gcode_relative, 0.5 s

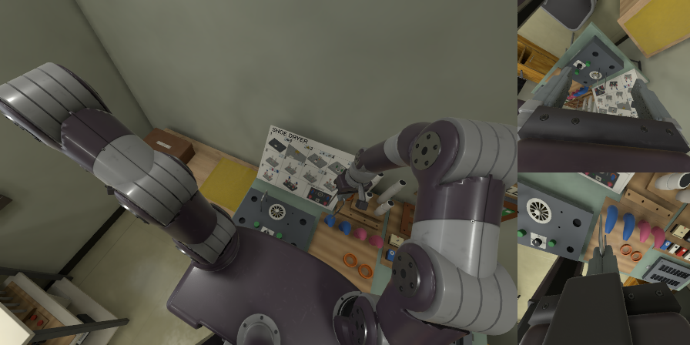R 415 -90 305, 2 -1 -100, 54 -84 1, 5. L 145 436 353, 25 -37 -90, 82 57 -1, 94. Base. Camera 2 33 969, 47 24 -85, 45 -89 0

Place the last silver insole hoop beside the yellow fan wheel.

T1 G91 G1 X-37.5 Y80.5 Z-21.5 A0.1 B0.2 C-19.5 S0.1
T2 G91 G1 X-0.3 Y0.1 Z0.0
